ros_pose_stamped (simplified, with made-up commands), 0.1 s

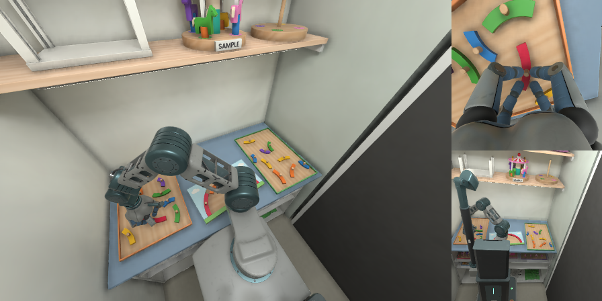R 397 335 58, 0 0 -100, -36 93 0, 24, tips 0 -21 157, 22 0 157, 0 22 158, -22 0 158. Base. Camera 12 128 785, 62 -30 -73, -44 -90 0
pose: {position: {x: 0.3973, y: 0.3348, z: 0.0583}, orientation: {x: 0.184, y: -0.983, z: 0.002, w: 0.002}}
gripper: {position: 0.0244}
thumb: {thumb_x: 0.0000, thumb_y: -0.0212, thumb_z: 0.1573}
index: {index_x: 0.0215, index_y: 0.0000, index_z: 0.1570}
middle: {middle_x: 0.0000, middle_y: 0.0222, middle_z: 0.1576}
ring: {ring_x: -0.0216, ring_y: 0.0000, ring_z: 0.1576}
base: {forward: 0.0000, left: 0.0000, turn_left: 0.000}

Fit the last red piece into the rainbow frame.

pose: {position: {x: 0.3975, y: 0.3340, z: 0.0556}, orientation: {x: 0.183, y: -0.983, z: 0.001, w: 0.001}}
gripper: {position: 0.0242}
thumb: {thumb_x: 0.0000, thumb_y: -0.0211, thumb_z: 0.1573}
index: {index_x: 0.0223, index_y: 0.0000, index_z: 0.1567}
middle: {middle_x: 0.0000, middle_y: 0.0224, middle_z: 0.1578}
ring: {ring_x: -0.0220, ring_y: 0.0000, ring_z: 0.1570}
